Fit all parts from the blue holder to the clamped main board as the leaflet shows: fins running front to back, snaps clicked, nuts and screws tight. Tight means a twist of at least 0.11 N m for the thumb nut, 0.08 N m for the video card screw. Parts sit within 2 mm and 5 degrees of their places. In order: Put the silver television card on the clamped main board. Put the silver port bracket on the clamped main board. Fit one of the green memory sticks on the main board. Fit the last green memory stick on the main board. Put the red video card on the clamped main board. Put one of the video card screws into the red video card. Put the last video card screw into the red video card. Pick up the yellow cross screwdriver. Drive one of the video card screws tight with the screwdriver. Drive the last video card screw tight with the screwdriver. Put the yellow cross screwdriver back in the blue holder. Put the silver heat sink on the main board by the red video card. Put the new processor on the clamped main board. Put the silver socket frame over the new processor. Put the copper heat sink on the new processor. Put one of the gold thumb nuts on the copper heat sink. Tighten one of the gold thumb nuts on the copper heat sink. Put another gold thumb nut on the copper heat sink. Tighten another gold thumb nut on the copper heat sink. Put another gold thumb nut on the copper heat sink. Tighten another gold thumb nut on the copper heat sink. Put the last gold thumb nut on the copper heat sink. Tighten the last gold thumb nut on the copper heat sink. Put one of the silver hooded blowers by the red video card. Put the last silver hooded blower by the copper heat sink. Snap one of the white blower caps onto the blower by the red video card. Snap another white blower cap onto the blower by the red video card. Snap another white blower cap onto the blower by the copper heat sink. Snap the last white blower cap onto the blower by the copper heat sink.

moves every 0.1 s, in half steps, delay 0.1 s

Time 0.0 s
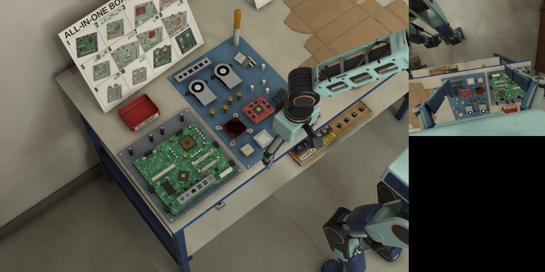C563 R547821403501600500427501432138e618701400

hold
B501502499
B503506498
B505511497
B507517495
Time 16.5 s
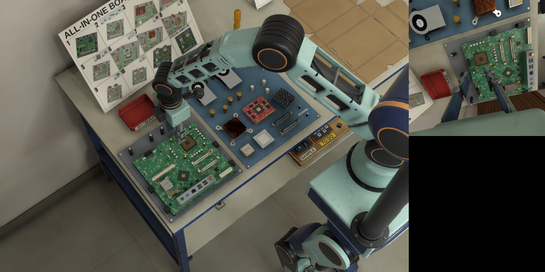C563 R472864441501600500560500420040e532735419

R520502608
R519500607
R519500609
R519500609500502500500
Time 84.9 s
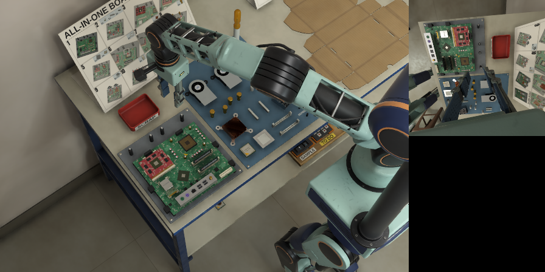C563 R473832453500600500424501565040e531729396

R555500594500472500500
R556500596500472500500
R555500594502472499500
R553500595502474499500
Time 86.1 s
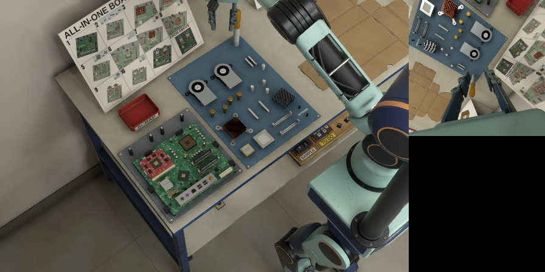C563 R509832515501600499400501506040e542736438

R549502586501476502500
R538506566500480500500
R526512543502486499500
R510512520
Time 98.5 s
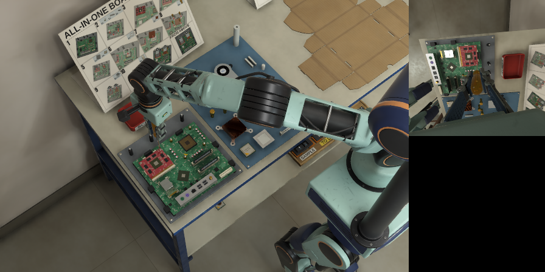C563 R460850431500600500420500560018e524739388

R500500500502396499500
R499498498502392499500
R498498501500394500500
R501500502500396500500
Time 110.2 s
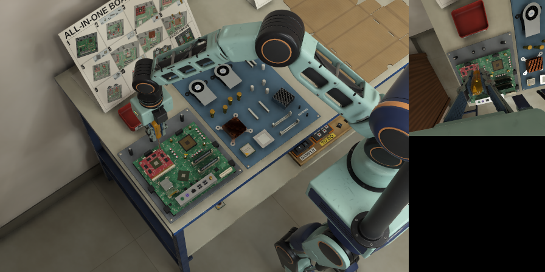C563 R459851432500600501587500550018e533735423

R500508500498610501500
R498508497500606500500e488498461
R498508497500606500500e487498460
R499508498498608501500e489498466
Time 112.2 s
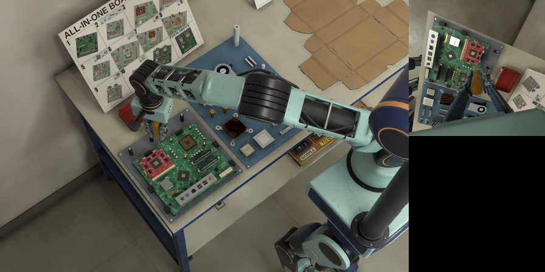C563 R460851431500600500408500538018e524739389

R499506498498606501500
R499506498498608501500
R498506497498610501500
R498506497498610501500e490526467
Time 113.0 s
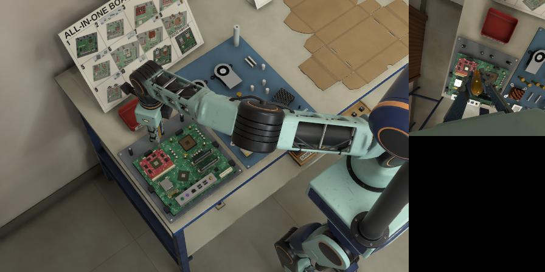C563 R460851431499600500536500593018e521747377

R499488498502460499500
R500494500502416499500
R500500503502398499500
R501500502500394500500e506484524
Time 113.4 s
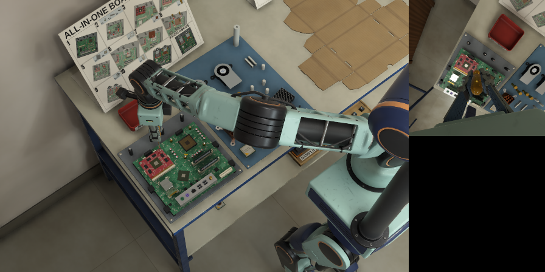C563 R460850430500600501497499600018e522744379

R501498502500396500500
R500498500502396499500
R500500500502396499500
R500500503500392500500
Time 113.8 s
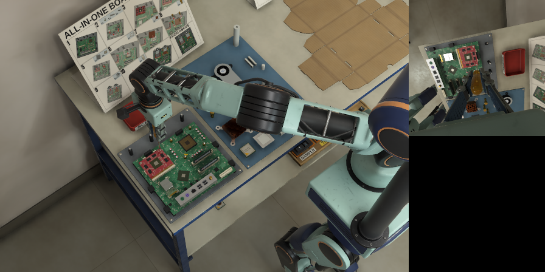C563 R460850431500600500426500568018e523741384

R501500502500394500500
R500498503500396500500
R500500500502396499500
R502500499503394500500e507488522
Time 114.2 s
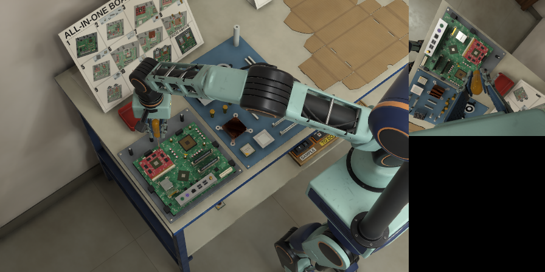C563 R460850431500600500400500494018e525737391

R503500500501394502500
R501500502500394500500
R498498501502396499500
R497500500502396499500
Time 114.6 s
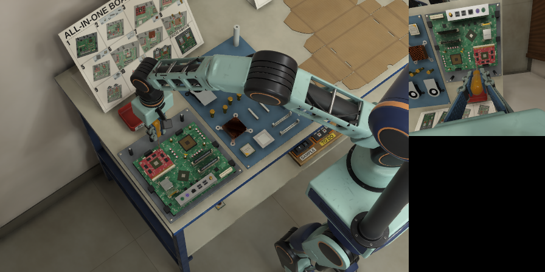C563 R460850431499600500436500423018e527734398

R498500501500394500500
R500500503500396500500e507496525
R501500502500396500500
R500500497503396500500
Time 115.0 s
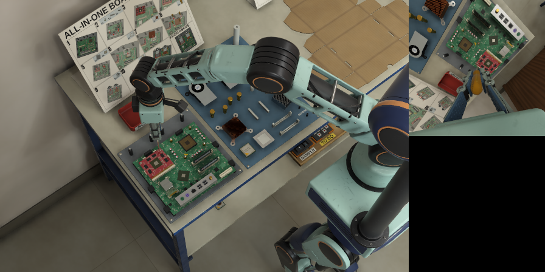C563 R460850432500600500511500401018e529733404

R499500498503394500500
R500498500500392500500
R500500500500392500500
R500500500500396500500
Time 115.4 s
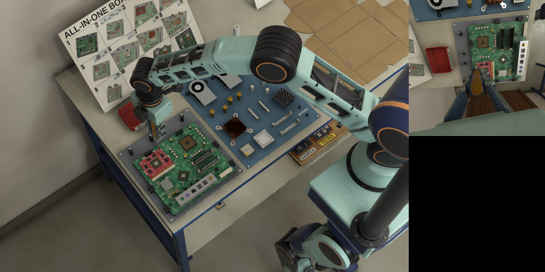C563 R459850431500600500580500440018e531733411

R500500500500396500500
R500500500501392502500
R502500499501394502500e510502525
R502500499500396500500
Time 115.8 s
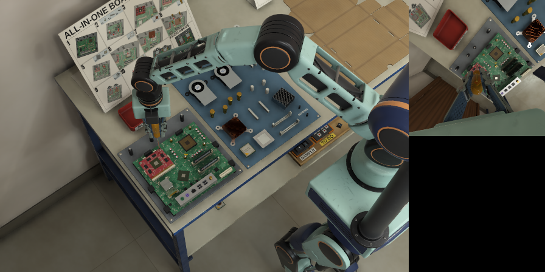C563 R459850431499600500599501516018e533734418

R500500500500394500500
R501500502501396502500
R502500499501396502500
R500500500500400500500
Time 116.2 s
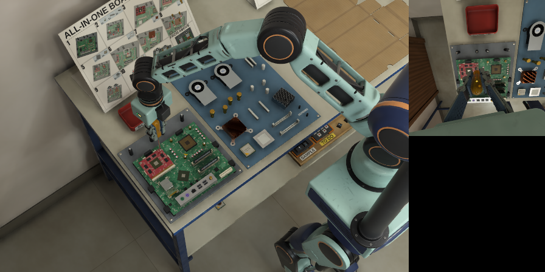C563 R460850432499600500557500582018e535735425

R498500501500438500500
R500500500500478500500
hold
hold
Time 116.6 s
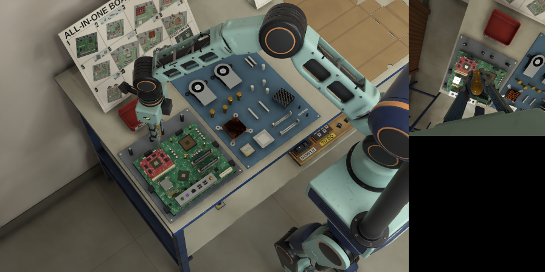C563 R459850431500600500522500598018e536737429

R500504500
R500508500
R500512500
R498512501500508500500e492502493
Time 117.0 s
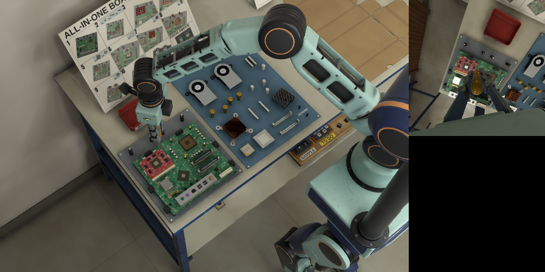C563 R459851431500600500522500597018e535737429

R500508500500546500500e491498482
R500506500500588500500e491492472
R500506500500606500500
R498506501499606498500
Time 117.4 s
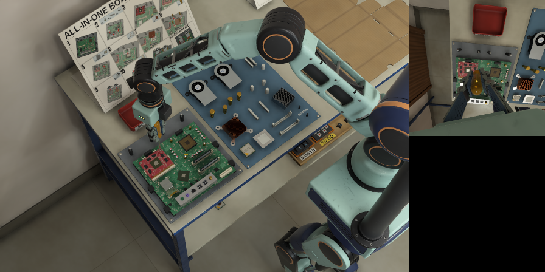C563 R460851432500600500562500579018e534736426

R498506501499582498500
R498506501500554500500
R500506500501540502500
R498506501500538500500
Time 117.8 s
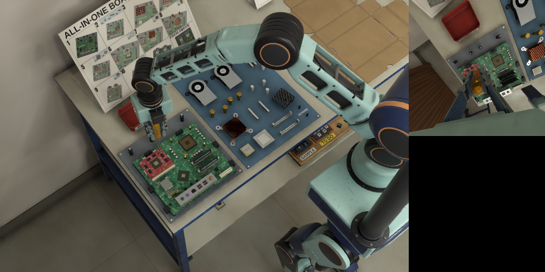C563 R460851432500600500593500536018e533735421

R497506500500538500500
R497506500500542500500
R499506498501568502500
R498506501500598500500
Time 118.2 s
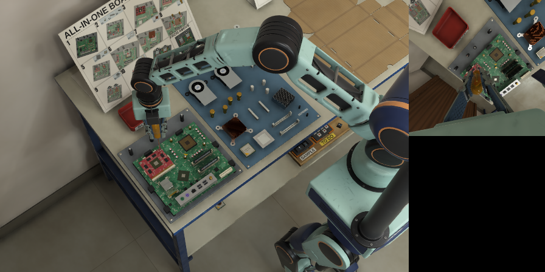C563 R459851432500600500600500504018e532735419

R497506500500608500500
R497506500500610500500e488498459
R499506498501610502500
R499506498501606502500
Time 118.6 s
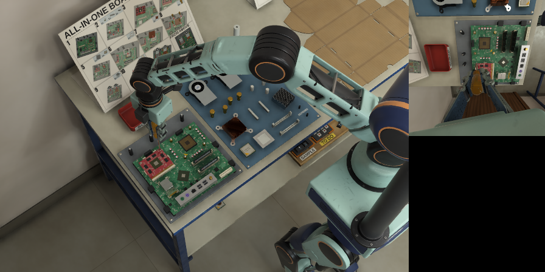C563 R460851432500600499572499430018e530734412

R500506500500588500500
R500506500500568500500
R500506500500558500500
R500506500500556500500
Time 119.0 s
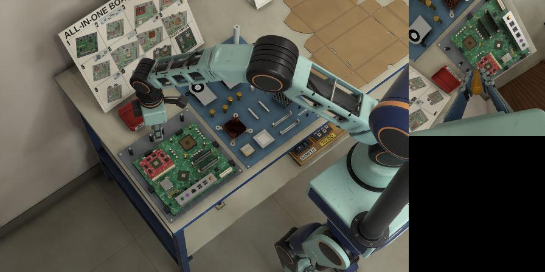C563 R460851431500600500519500402018e528734406

R499506498500556500500
R499506498500556500500
R498506501498556501500
R498506501498556501500
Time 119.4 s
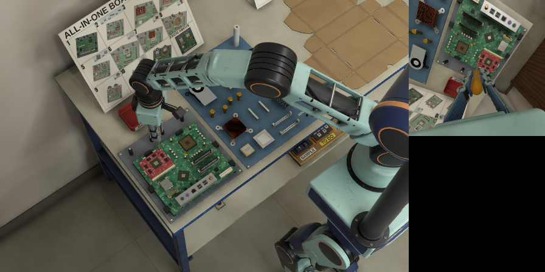C563 R460851431500600500477500403018e527735402

R497506500500556500500
R500506497501556502500
R499506498501556502500
R498508501498554501500
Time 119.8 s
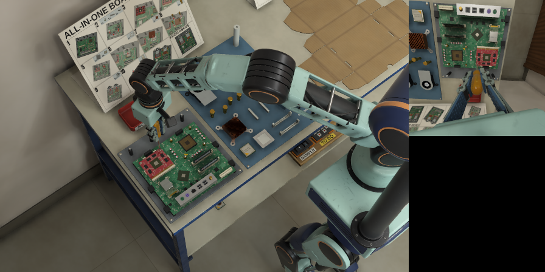C563 R460851431500600500440500420018e526735399

R500508500498554501500e493508478
R500508497501556502500e493506475
R500508497501556502500e494508479
R498508497500556500500
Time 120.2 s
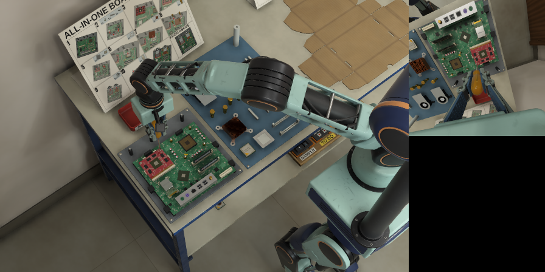C563 R460851431500600501412500452018e525736395

R499508498498556501500
R499508498498556501500
R499508498498556501500
R499508498498556501500
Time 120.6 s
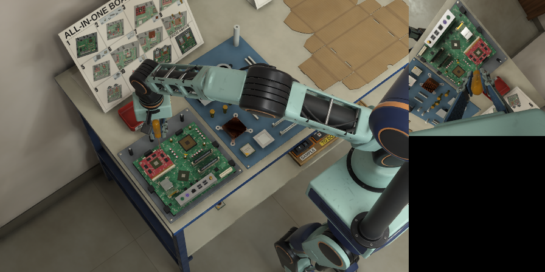C563 R460851431500600500400500491018e524738392

R496508498500554500500
R496508498500554500500
R499508498500556503500
R499508498500556503500
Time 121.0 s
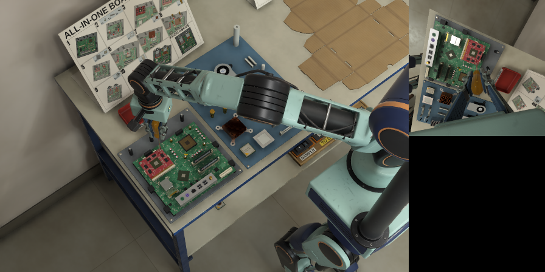C563 R460851431501600500405501532018e523740389

R499508498500556503500
R497508500498556501500
R497508500498556501500
R496508495501556502500e493514478
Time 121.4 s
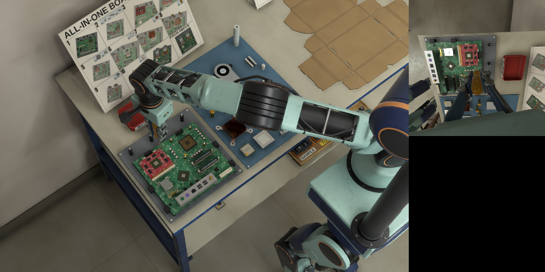C563 R460852431501600500426501568018e523741386

R496508495501556502500e493514475
R499508498500556503500e494512482
R497508500498556501500
R497508500498554501500
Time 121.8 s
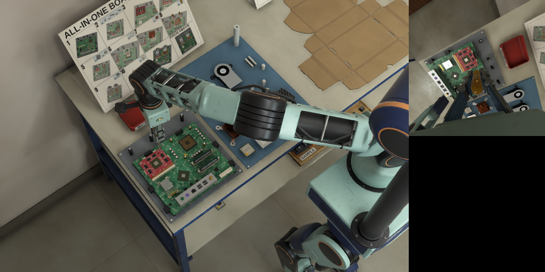C563 R460852431500600500461500592018e521744382

R498508497501554502500
R498508497501556502500
R497508500498556501500
R497508500498554501500
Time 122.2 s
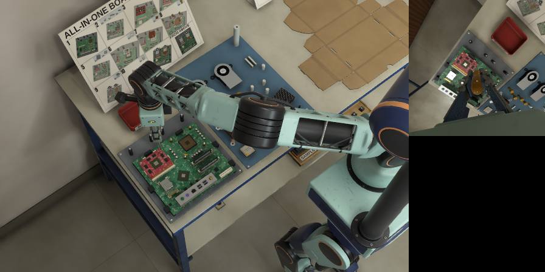C563 R460852431501600501501499600018e521746379

R497508500498556501500
R499506498500552503500
R498498497501534502500
R498490497
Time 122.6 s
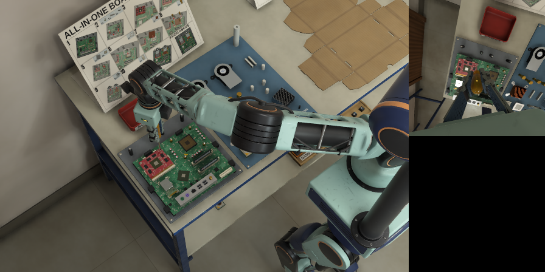C563 R460852431500600500538500592018e520748378

R498488497
R498494497
R498498497
R499500498
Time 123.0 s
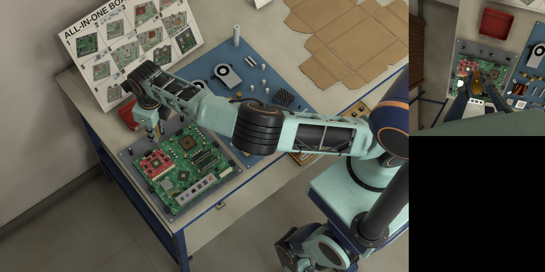C563 R459850430500600501540499592018e521747376

hold
hold
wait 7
R500500500500456500500e500496507
R500500500500410500500
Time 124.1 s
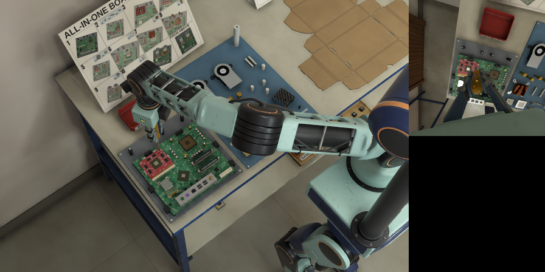C563 R459850430500600501536499593018e521747376

R500500500500394500500
R500500497502394499500
R500500497502392499500
R500498497500394500500e506484521
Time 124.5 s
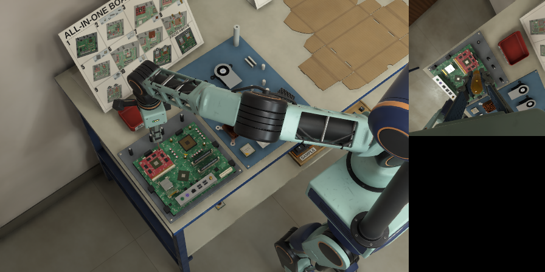C563 R459850430500600500459500591018e522743381

R502498499500394500500
R503500498502396499500
R503500500502394499500
R503500500500394500500
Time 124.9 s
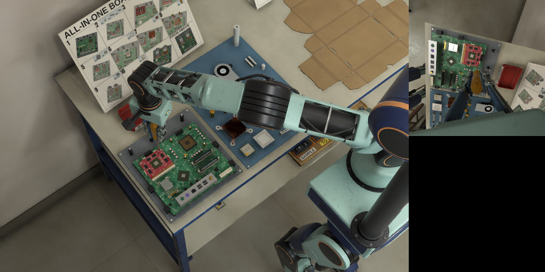C563 R459850429500600500405500532018e524739386

R503498500500396500500
R503500500502392499500
R501500502500394500500
R502500503500394500500e506490528
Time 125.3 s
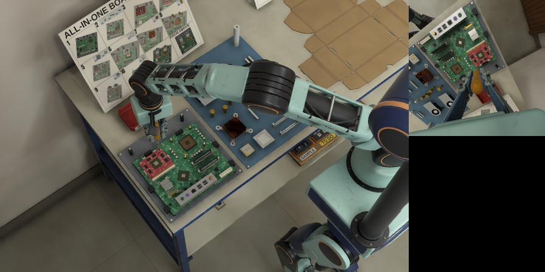C563 R460850429500600500411500454018e526736393

R502498503500396500500
R500498500502394499500
R500500503502392499500
R501500504500394500500
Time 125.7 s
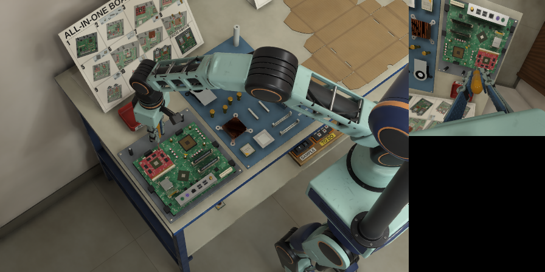C563 R460850430500600500472500404018e528734399

R500500503500396500500
R500500503500394500500
R497500502500394500500
R497500502500394500500e508500527
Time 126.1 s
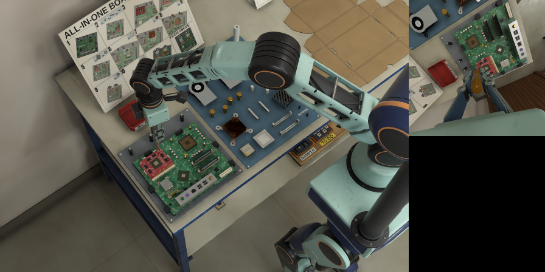C563 R460850431500600500550500413018e529733407

R500500500501392502500
R500500503500402503500
R509500515495440514500
R516504528487478523500
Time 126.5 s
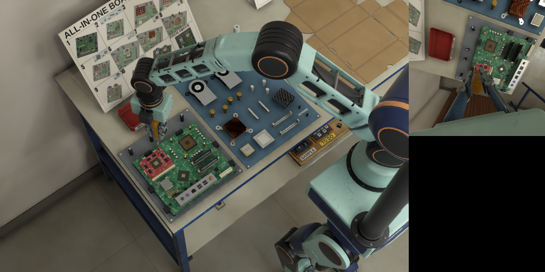C563 R459850431498600499596501471018e531733414

R518502524486498521500
R514502515489502516500
hold
R503500500
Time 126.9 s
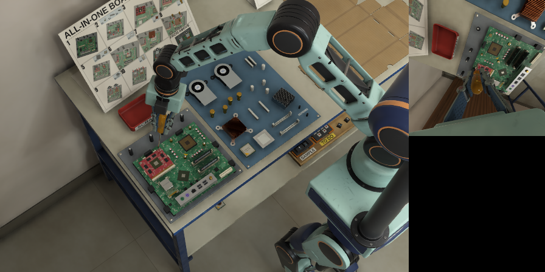C563 R463851436485598491596513473018e540728424

R503500500500500500500
hold
hold
hold
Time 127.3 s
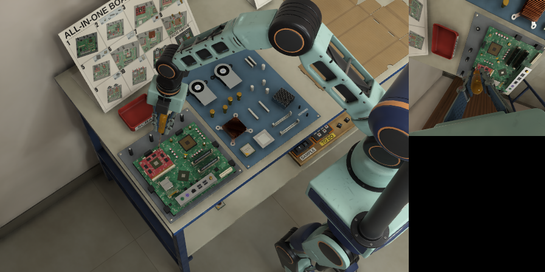C563 R463851435484598490596513474018e540728424

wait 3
R503502498500498500500
R505504496
R503506498
R502508499
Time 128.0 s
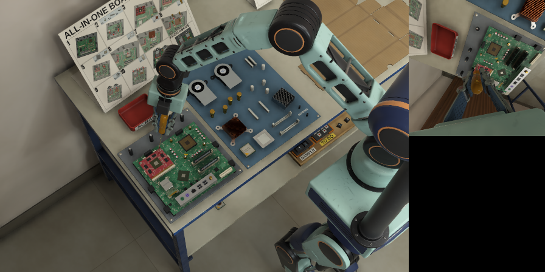C563 R464851435484598490596513474018e541728424

hold
hold
R503504500
R504504502
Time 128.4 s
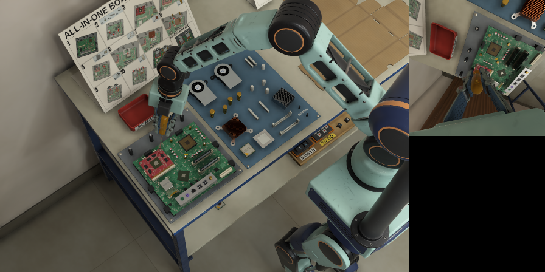C563 R464852435484598490596513474018e540728425

R507506502
hold
hold
R503504498
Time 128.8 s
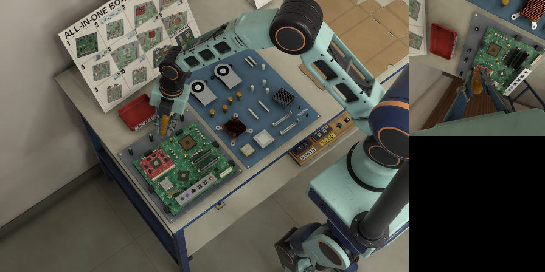C563 R465852435483598490596514474018e541728425

R505504496
R505504494
R504504492
R504504492
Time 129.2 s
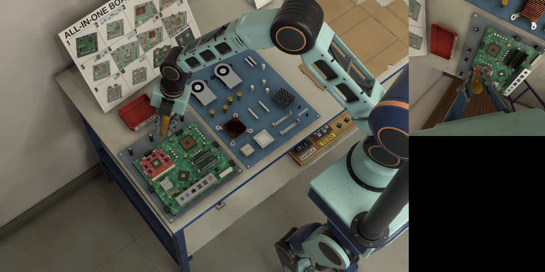C563 R465852435483598491596514474018e541727425

R503504498
hold
R501504502
R501504502
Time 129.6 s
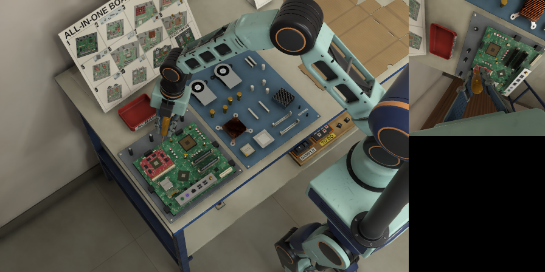C563 R465853435483598491596514474018e541727424

R494502495504498492500
R485502491507498487500
R480502487509500483500
R480504487508500484500
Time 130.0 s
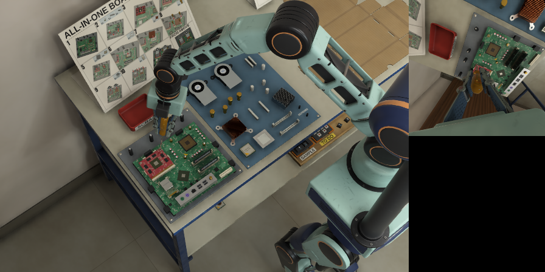C563 R463852434489599493596509475018e538729422

R484504489506500488500
R486506488505500491500
hold
hold
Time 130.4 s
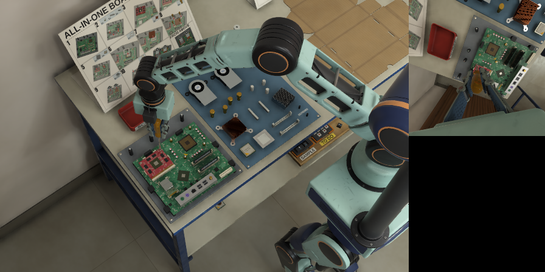C563 R460852432500600499597500475018e531734416

hold
R498506497500500500500
hold
hold
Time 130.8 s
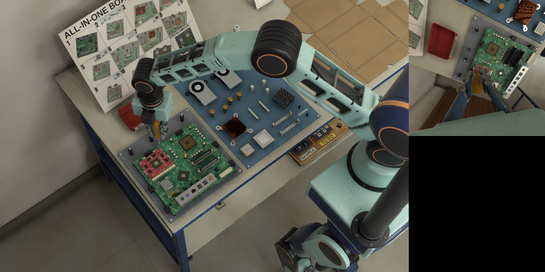C563 R460852432500600500597500475018e531734415

R499506498498514501500
R499506498498528501500
R499506498498534501500
R499506498498536501500
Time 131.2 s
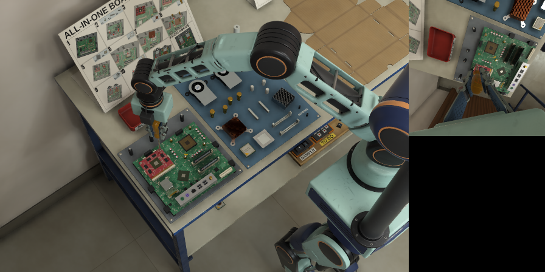C563 R460852432500600500594500466018e531734414

R498506497500534500500e494502482
R498506497500534500500
R498506497500536500500
R499506498498534501500
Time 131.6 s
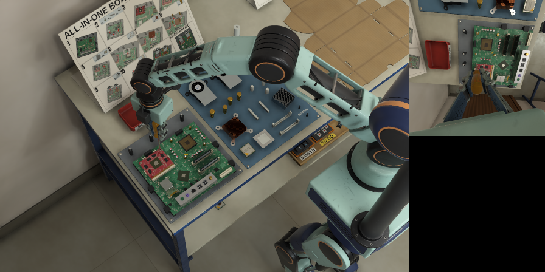C563 R460852432501600500582499442018e530734411

R499506498498534501500
R498506497500536500500
R499506496500536500500
R502506496500534503500
